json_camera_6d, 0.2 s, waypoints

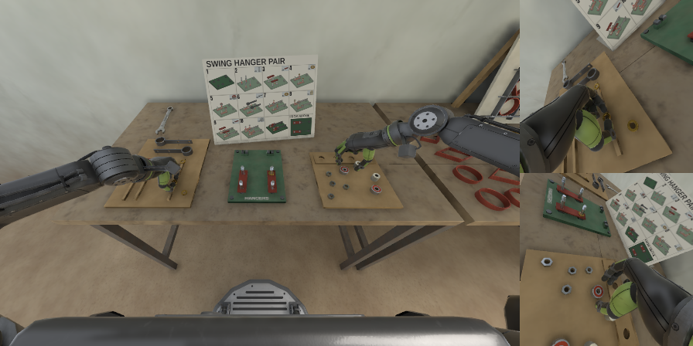R 295 -30 575, 1 64 77, -81 -44 38, 40, tips 15 19 125, 24 74 126, 6 74 125, -10 41 66, -21 39 59. L -279 33 570, 0 65 76, 1 76 -65, 6, tips 18 -31 107, 18 -61 108, 6 -43 72, -10 -40 64, -21 -39 57. Base. Head 0 50. Camera 462, 0 -64 -77
{"right": {"position": [0.295, -0.030, 0.575], "rotation": [-0.580, 0.629, -0.517, -0.814, -0.442, 0.376], "gripper": 0.040, "thumb": [0.015, 0.019, 0.125], "index": [0.024, 0.074, 0.126], "middle": [0.006, 0.074, 0.125], "ring": [-0.010, 0.041, 0.066], "little": [-0.021, 0.039, 0.059]}, "left": {"position": [-0.279, 0.033, 0.570], "rotation": [1.000, -0.004, 0.005, 0.006, 0.764, -0.646], "gripper": 0.006, "thumb": [0.018, -0.031, 0.107], "index": [0.018, -0.061, 0.108], "middle": [0.006, -0.043, 0.072], "ring": [-0.010, -0.040, 0.064], "little": [-0.021, -0.039, 0.057]}, "base": [0.000, 0.000, 0.000], "head": [-0.001, 0.871]}

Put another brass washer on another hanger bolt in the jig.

{"right": {"position": [0.295, -0.030, 0.575], "rotation": [-0.580, 0.630, -0.516, -0.814, -0.442, 0.376], "gripper": 0.040, "thumb": [0.015, 0.019, 0.125], "index": [0.024, 0.074, 0.126], "middle": [0.006, 0.075, 0.125], "ring": [-0.010, 0.041, 0.065], "little": [-0.021, 0.039, 0.059]}, "left": {"position": [-0.279, 0.026, 0.563], "rotation": [1.000, -0.003, 0.004, 0.005, 0.764, -0.645], "gripper": 0.000, "thumb": [0.018, -0.035, 0.105], "index": [0.019, -0.056, 0.106], "middle": [0.007, -0.043, 0.069], "ring": [-0.010, -0.040, 0.061], "little": [-0.020, -0.040, 0.055]}, "base": [0.000, 0.000, 0.000], "head": [-0.001, 0.871]}
